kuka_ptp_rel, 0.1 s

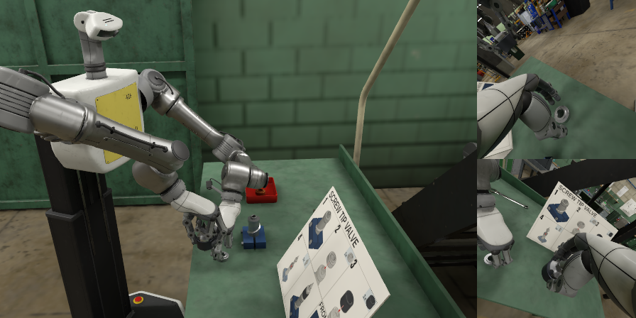R joints 110 79 -124 125 -126 36 -105, 526 -265 183, 1 0 -100, 97 24 1, 35, tips 14 25 134, 26 77 135, 8 75 136, -11 46 60. L joints 44 20 -49 88 -116 67 150, 501 -100 35, 0 0 -100, -7 100 0, 55, tips 13 -16 135, 26 -87 136, 7 -86 136, -11 -44 71. Torso joints 802. Base. Camera 915 -1043 784, -32 86 -40, 94 34 -2

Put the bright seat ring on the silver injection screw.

R: GRIP(20.3)
L: PTP_REL {A1 -0.13, A2 -0.04, A3 -0.06, A4 -0.20, A5 -0.04, A6 -0.18, A7 -0.21}
L: GRIP(55.0)
